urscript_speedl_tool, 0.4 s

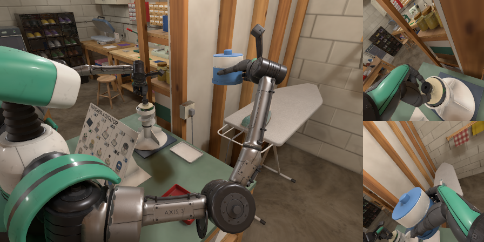R 174 216 725, -60 37 71, 76 1 64, 91, tips 15 -11 123, 20 95 126, 3 95 126, -13 93 122, -28 94 107. L -195 470 1038, 0 100 1, 20 1 -98, 17, tips 15 -24 125, 15 -69 126, 6 -43 74, -9 -40 66, -21 -39 60. Base. Camera 738, 0 50 87, 100 0 0

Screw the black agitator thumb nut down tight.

speedl(in_tool([0.000, 0.000, 0.000, 0.00, 0.00, 0.00]), a=5) # right
rq_move(53) # right
set_thumb([0.000, 0.000, 0.000]) # right
set_index([0.000, 0.000, 0.000]) # right
set_middle([0.000, 0.000, 0.000]) # right
set_ring([0.000, 0.000, 0.000]) # right
set_little([0.000, 0.000, 0.000]) # right
speedl(in_tool([-0.001, 0.000, 0.002, -0.01, -0.01, 2.05]), a=5) # left
rq_move(255) # left
set_thumb([-0.001, -0.034, -0.011]) # left
set_index([0.003, 0.031, -0.014]) # left
set_middle([0.000, 0.000, -0.012]) # left
set_ring([0.000, 0.000, -0.012]) # left
set_little([0.001, -0.001, -0.012]) # left
set_base([0.000, 0.000, 0.000])
